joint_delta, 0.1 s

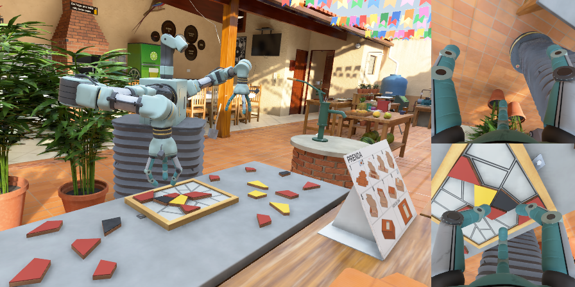R joints 79 125 -86 131 -114 94 -4, 149 -526 96, 5 5 -100, -94 33 -4, 48, tips 0 -32 147, 28 16 146, -28 16 147. L joints 116 58 -93 118 -112 125 -56, 391 280 253, 0 0 -100, 26 -97 0, 142, tips 0 82 147, 71 -41 147, -71 -41 147. Torso joints 306. Base. Camera 370 -1457 454, -6 97 -23, 100 8 6

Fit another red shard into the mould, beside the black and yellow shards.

R470484538510483536516501t500500500i500500500m500500500 L500500500501500500501500 B500500500
